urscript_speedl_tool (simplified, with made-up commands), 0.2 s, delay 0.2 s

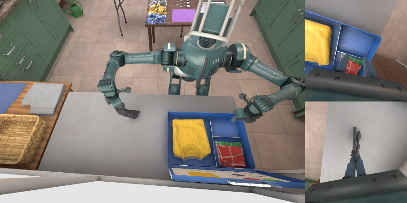R -232 718 351, 0 100 1, 47 1 -88, 6. L 446 760 263, -1 100 0, 100 1 3, 41. Base. Camera 1725, -4 89 46, 100 5 0

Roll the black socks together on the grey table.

right: speedl(in_tool([-0.001, 0.067, 0.054, 0.00, 0.00, 0.00]), a=5)
right: rq_move(241)
left: speedl(in_tool([0.000, 0.000, 0.000, 0.00, 0.00, 0.00]), a=5)
left: rq_move(159)
set_base([0.000, 0.000, 0.00])
